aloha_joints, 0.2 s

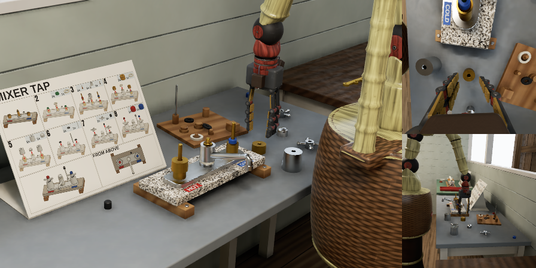R joints -4 10 45 105 0 20 -107, 456 29 80, -1 0 -100, 94 35 -1, 54. Torso joints 294. Base. Camera -809 1242 810, 72 -57 -40, -60 -80 4
[-0.064, 0.180, 0.794, 1.830, 0.007, 0.343, -1.869, 0.41, 0.294, 0.000, 0.000, 0.000]

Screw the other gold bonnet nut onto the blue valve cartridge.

[-0.066, 0.208, 0.813, 1.815, 0.004, 0.305, -1.860, 0.41, 0.294, 0.000, 0.000, 0.000]
